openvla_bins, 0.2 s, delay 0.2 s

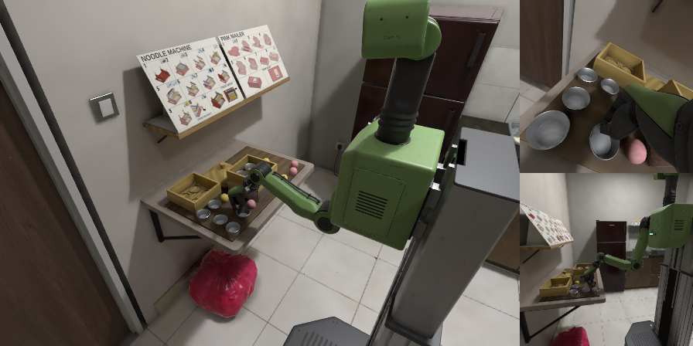R -92 155 1168, -1 90 43, -80 -26 54, 0, tips 14 40 124, 17 51 126, 7 44 67, -10 41 59. Base. Camera 828, -1 -82 -57

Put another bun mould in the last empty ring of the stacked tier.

129 103 112 132 125 136 0 128 128 128 128 128 128 128 128 127 128 128 128 128 128 128
